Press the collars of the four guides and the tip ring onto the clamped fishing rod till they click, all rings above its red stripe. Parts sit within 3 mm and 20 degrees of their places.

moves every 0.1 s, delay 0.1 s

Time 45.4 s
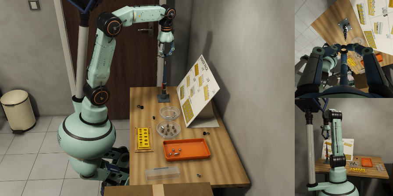C534 R529667609499600501551501414018t500484646i514508646m484509646e456604560

Ri487494494m514492493
hold
R501501500
R503509500t500506497i491496496m510494495
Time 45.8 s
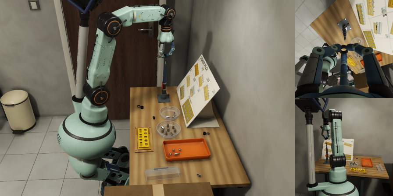C534 R529667609500600500551500414018t500484646i514508646m484510646e456604559

R504518500500499500500
R503526500
R502529500
R501531500
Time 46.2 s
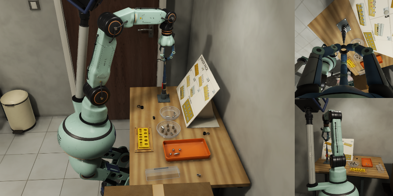C534 R530673609500600500551500414019t500483646i514508646m484509646e457605560

R500531500
R500526500t500508497i490495495m511494494
R500519500t500509496i488495494m513493493
R500511500t500508497i490495495m511494494
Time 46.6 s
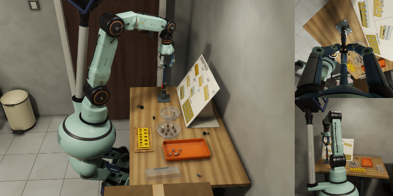C534 R531687609500600500551500414019t500483646i514508646m484509646e459605561

Rt500507498i491496496m510495496
hold
Rt500507497
R500500500500499500500m510494495
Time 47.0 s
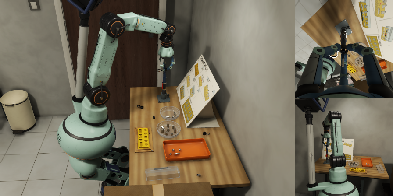C534 R531690609500600500551500414019t500483647i514508646m484510646e459606562

R500502500
R499505500500498500500
R499505500
R500505500
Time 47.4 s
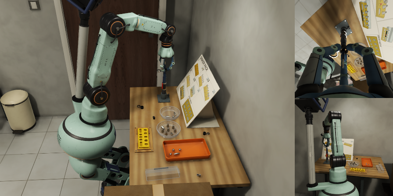C534 R530691608500600500553500415019t500483646i514509647m483510646e459606562

R501505500
R500505500
R500505500
R500505500
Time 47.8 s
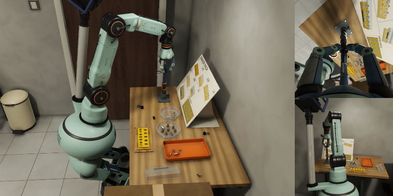C534 R530693609500600500553500415019t500483646i514509647m483510646e460606562

R500505500
R500505500
R500505500
R500505500
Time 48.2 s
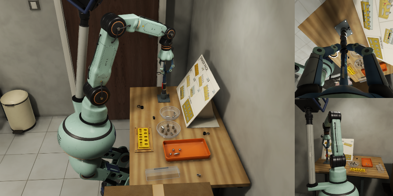C534 R530695609500600500553500415019t500483646i514509647m483510646e460606562

R500505500
R500506500t499507497m512493494
R500508500i489495494m513493493
R500506499t499508496i488494494
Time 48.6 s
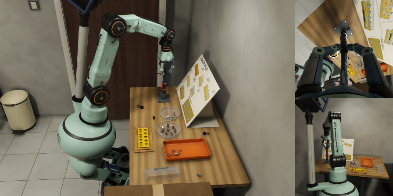C534 R530697609500600500553500415019t500483646i514509647m484510646e461606563

R500505499t499509496
R500505500t499507497i491496496m511494495
Rt499508496i489495495m512493494
Rt499509496
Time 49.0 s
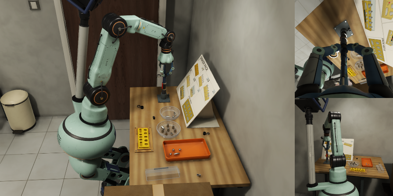C534 R530700609500600500553500415018t500483646i514508646m484510646e462607563

Rt499507497i491496496m511494495
Rt499507497m510494495
Rt500505498i493497497m508495496
R500499499t500502499i498499499m503498499
R499498499t500499500i501500500m499501500
R499498499t500497500i502502500m497502500
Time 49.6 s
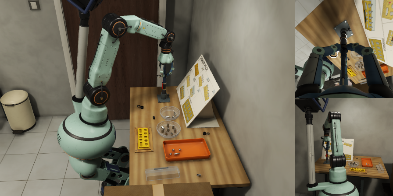C534 R530700609500600500553500415019t500482646i514508647m484509646e462607563

R499498499i502502500
R499498500
R499498500m501499500
Ri502501500m501499500
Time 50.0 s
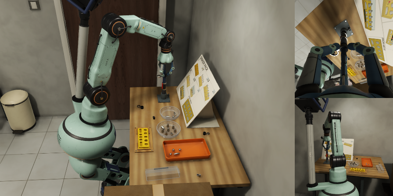C534 R530699608500600500553500415025t500479647i517510647m482511646e461606563

Rt500499500
Rm499500501
hold
Rt500505500i495497500m503498501
Rt500505500m504498500
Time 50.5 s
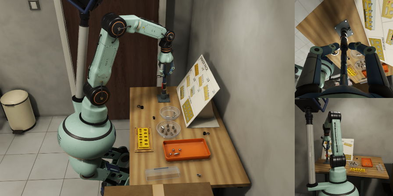C534 R530699608500600500553500415027t500479647i519511647m481511647e461606563

Rt500505500i495497500m505497500
Rt500505500i494497499m505497499
Rt500500499i499499499m505497500
R500500500t500499500m502499500
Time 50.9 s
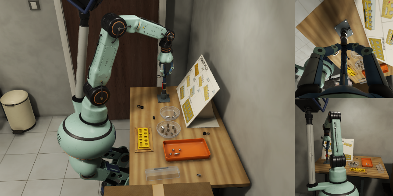C534 R530699608500600500553500415016t500484647i514508648m486508647e461606563

Rt500505498i493496497m505497498
Rt500507498i490495496m507496496
Ri491495496
R500502500
R500503500t500506497i491494495m507496496
R500505500t500507497
R500506500i489493494m508496495
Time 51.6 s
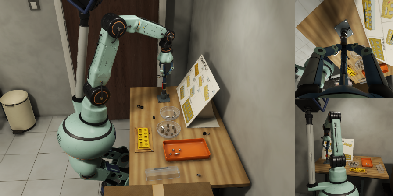C534 R530699608500600500553500415013t500485646i513508647m488507646e461606563

R500507500t500508496
R500508500t500509496i489493494m509495495
R500509500i488492494m510495495
R500511500t500510496i487492493m512494494
R500512500
R501500501500500500500
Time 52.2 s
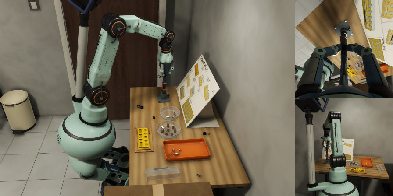C534 R530699608501600500553500415012t500486646i512508646m489506645e461606563

R501500500
hold
hold
hold
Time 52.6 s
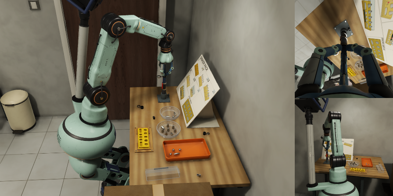C534 R530699608501600500553500415011t500486646i512508646m489506646e461606562

hold
R500501500500500501500t500510495
R500500500t500507496i490493494m509495495
R500498500t500499498i499498497m500500498
R500495500t500492500i507503500m492504500
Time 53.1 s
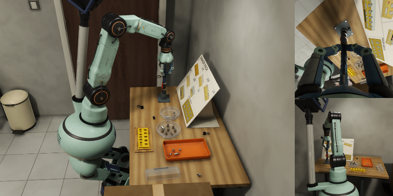C534 R530699608500600500553500415012t500486646i512508646m489506646e461606563

R500485500t500491501i509505501m490506501
R499474500t500492501i509505501m491505501
R499464499i505503501m495503501
R500455499i502501500
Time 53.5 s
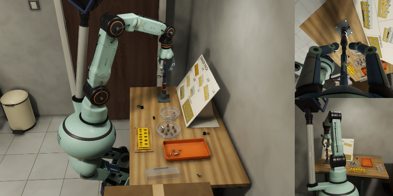C534 R530693608500600500553500415030t500477646i519511646m480511646e459606561

R500451499500502500500
R498453498500503500500
R492466494500505500500
R486483488500507501500
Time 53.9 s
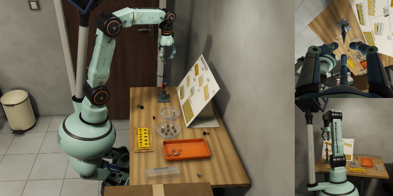C534 R530672608501600501551500414033t500475646i521512647m479512646e456604559

R479504480500510501500
R473521475500512500500
R472531475499514500500
R472536477499515501500
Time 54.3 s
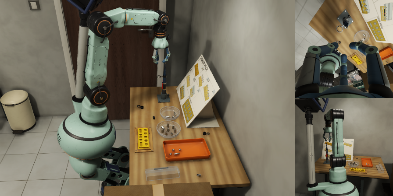C534 R519674598501600501536501407033t500475646i521512647m479512646e446602553

R474540479500516501500
R475542481500517500500
R476542484500516500500
R477544485500516500500
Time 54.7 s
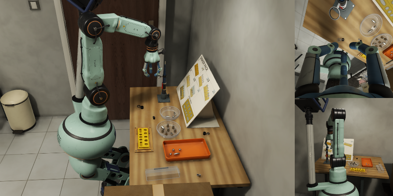C534 R509689590500600501515501401033t500475646i521512646m479512646e437601548

R478546486500516500500
R479545488500515500500
R482544490500513500500
R486540492500511500500
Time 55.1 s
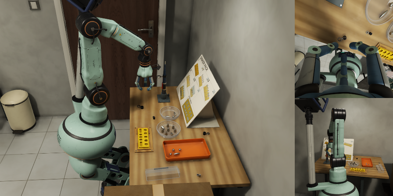C534 R498711584500600501489501401033t500475646i521512646m479512647e434601546

R491533494500508500500
R495522497500505500500
R498511499500503500500
R499504500
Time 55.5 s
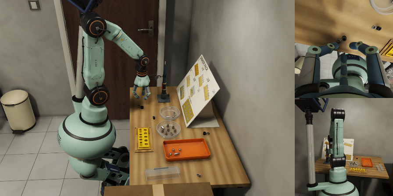C534 R495724581500600501478501402033t500475646i521512646m479512647e439601549

hold
hold
R500509500500499500500
R500520500
R500531500499498500500
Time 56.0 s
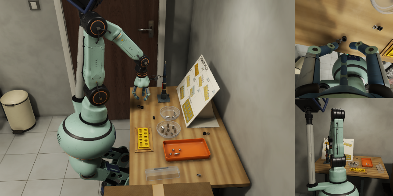C534 R495725582500600501478501403033t500475646i521512646m479512647e441601550

R500536500499497500500
R500531500
R500521499
R500511500
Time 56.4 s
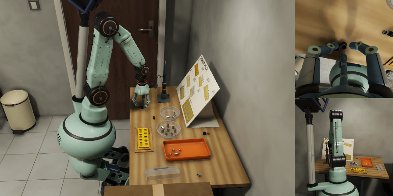C534 R495740581499600500481499402033t500475646i521512646m479512647e454604557

R500504500
hold
hold
R500502500t500504500i496497500m504498500
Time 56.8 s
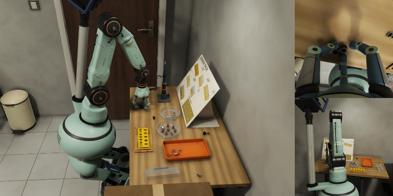C534 R495743581500600500481500402033t500475646i521512646m479512647e456604559

R500503500
R500503500t500504500i496498500m504498500
Rt500504500i496498500m504498500
Rt500504500i496498500m504498500
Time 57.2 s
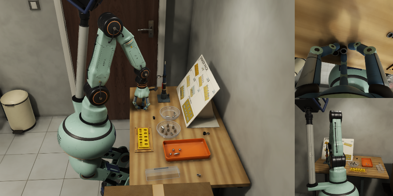C534 R495743581500600500481500402025t500480646i518510646m482510646e457605559

Rt500504500i496498500m504498500
Rt500504500i496498500m504498500
R499500501t500504500i496498500m504498500
R499493500t500500499i499500500m500499500
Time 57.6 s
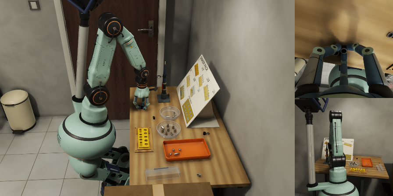C534 R495743581500600500481500402017t500484647i514508647m485509647e457605559

R500484500t500503498i495497497m505496497
R500478500t500508496i490494494m511493494
R500477500t500511495i487492492m514492492
R500486500i488493493
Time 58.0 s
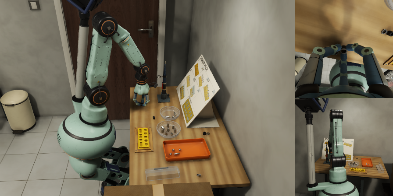C534 R495736581500600500481500402015t500485646i513508646m486507646e451603556

R500496500500499500500m513494493
hold
hold
R500490500500498500500
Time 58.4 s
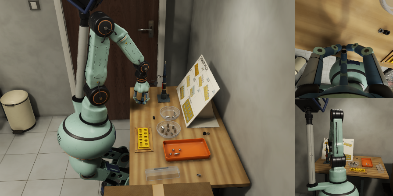C534 R495734581500600500482500402014t500485646i512508646m487508646e447602554

R502478501500495500500
R505466503500492500500
R508458506500489500500
R512454509500486500500
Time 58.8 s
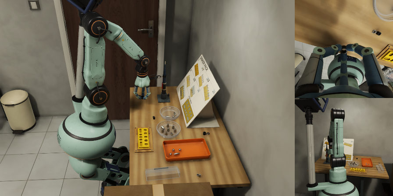C534 R496722582500600500491500400014t500485646i512508646m487508646e441601550

R515451510500485501500
R517451511500484501500
R519451513500483500500i489492494
R520453514500483500500
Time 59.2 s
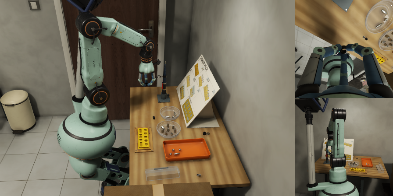C534 R503701587500600500514500401014t500485646i512508646m487508646e434601546

R521453514500483501500
R522454515500483501500
R524456517500483500500
R526459520500483500500
